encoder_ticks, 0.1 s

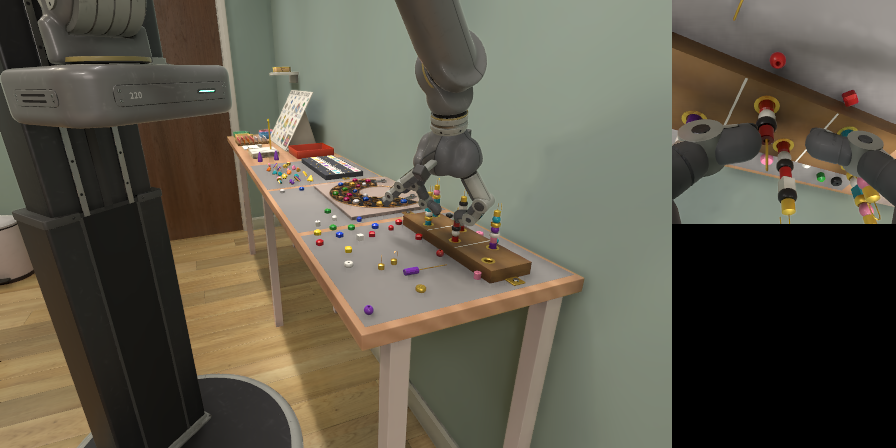R joints 4 61 42 105 -60 32 -106, 515 333 879, -1 26 -97, -97 25 8, 29, tips 0 -27 158, 30 125 157, 0 25 161, -30 123 159. Torso joints 878. Base. Camera 693 -368 1138, -49 79 -36, 86 51 -3
2089,2737,2528,3238,1364,2411,836,29,0,-27,158,30,125,157,0,25,161,-30,123,159,878,0,0,2048

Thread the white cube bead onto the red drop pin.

2076,2692,2518,3305,1356,2408,938,29,0,-28,158,30,125,157,0,25,160,-30,126,156,878,0,0,2048
